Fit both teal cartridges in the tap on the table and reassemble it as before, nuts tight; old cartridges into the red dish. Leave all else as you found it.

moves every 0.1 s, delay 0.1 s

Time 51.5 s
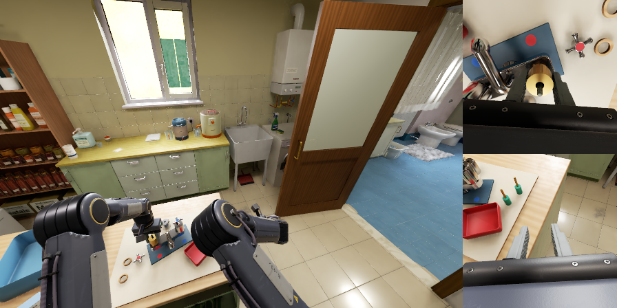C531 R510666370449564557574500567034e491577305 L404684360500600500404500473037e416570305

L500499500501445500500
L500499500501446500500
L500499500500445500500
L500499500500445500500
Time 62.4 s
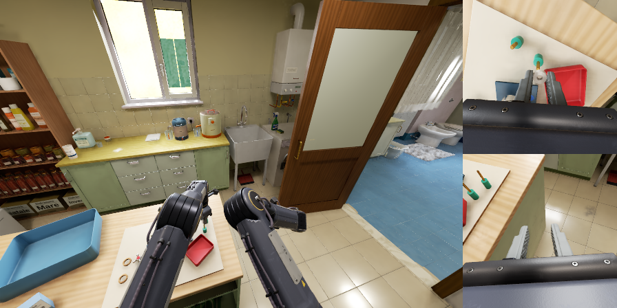C531 R533671384449564557574500567034e507585324 L461680383500600500561500421021e467581315

hold
hold
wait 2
R499499499 L499499499
R498499499
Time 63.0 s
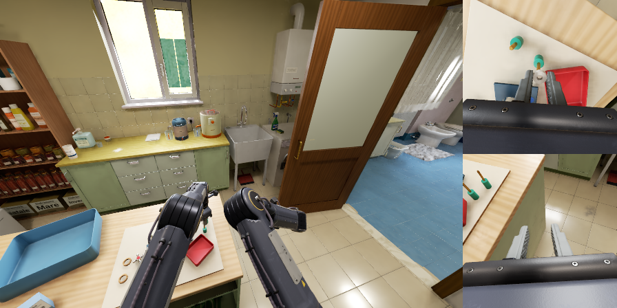C531 R533671384449564557574500567034e507585324 L461681383500600500561500421021e467582315

hold
hold
hold
L499503500
L499506500
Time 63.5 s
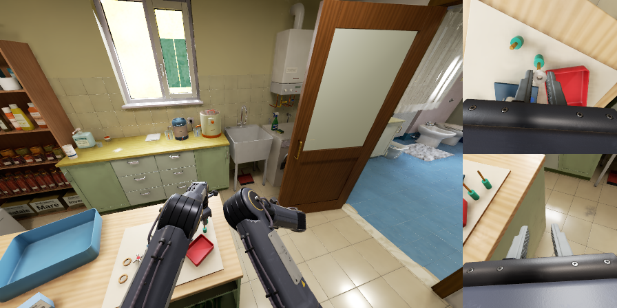C531 R532671384449564557574500567034e507585324 L461681383500600500561500421021e467582315

L499508500
L499508499
L500507499
L500506499
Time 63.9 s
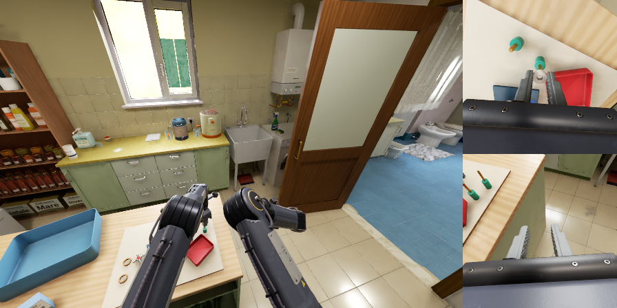C531 R532671384449564557574500567034e507585324 L461685383499600500561500421021e467584317

hold
hold
hold
Re506494500
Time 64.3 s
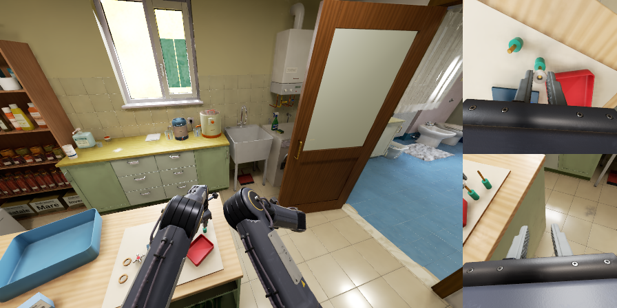C531 R532671384449564557574500567034e507585324 L461686383500600500561500421021e467585317

R500500499e520481500
Re531472499
Re536471498
Re536474496
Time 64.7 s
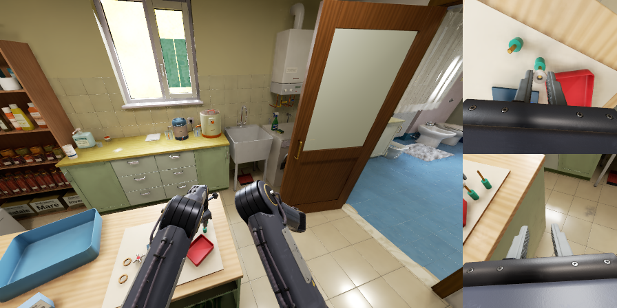C531 R532671384449564557575500567034e514578324 L461686383500600500561500421021e467585317

Re538477496
Re538481496
Re539484495
Re538487495
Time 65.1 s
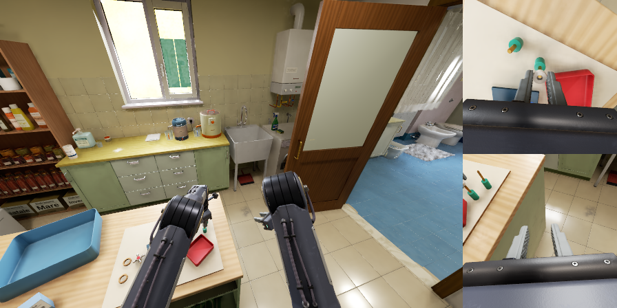C531 R532671384449564557575500567034e530568322 L461686383500600500561500421021e466585317

Re530491496
hold
R499499499
hold
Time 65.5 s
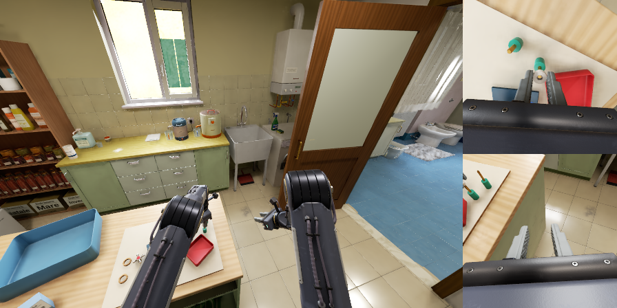C531 R532671384449564557574500567034e542564320 L461686383499600500561500421021e466585317

hold
L500500499
L500506499
L499512499
L499514499
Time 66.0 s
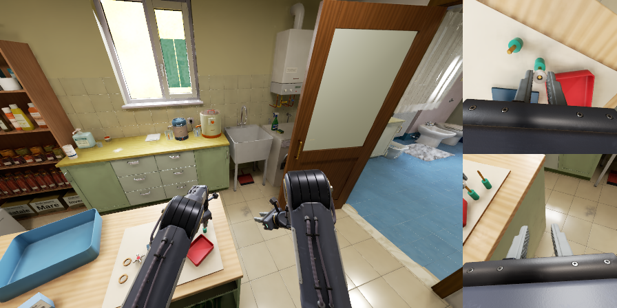C531 R532671384449564557574500567034e542564320 L461687383499600500561500421021e467585317

L500513499
L500510499
L500507499500500500512
L499503499
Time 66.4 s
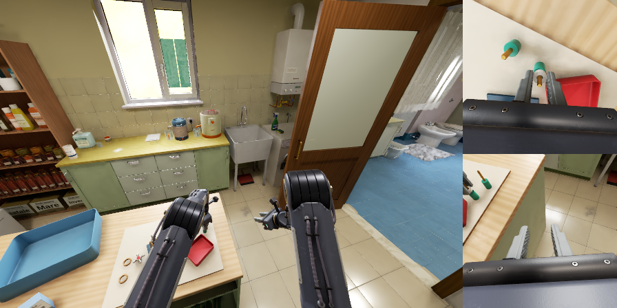C531 R532671384449564557574500567034e542564320 L461693383499600500561500421021e467589319

hold
hold
L500499499
hold
